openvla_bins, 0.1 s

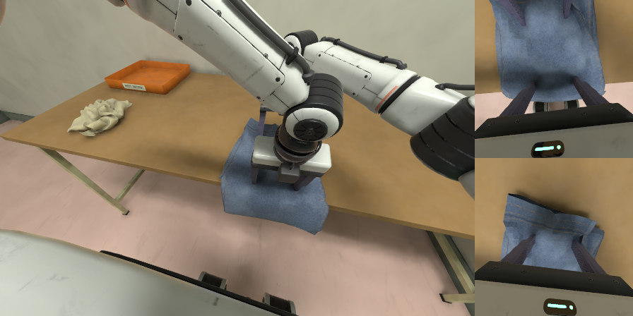R 130 -58 529, 0 67 74, 98 14 -13, 95. L 100 64 417, 4 47 88, 98 14 -12, 99. Base. Head 15 48. Camera 1184, 0 -67 -74

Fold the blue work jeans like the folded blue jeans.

128 128 127 128 128 128 189 128 127 127 128 128 127 199 128 128 128 128 128
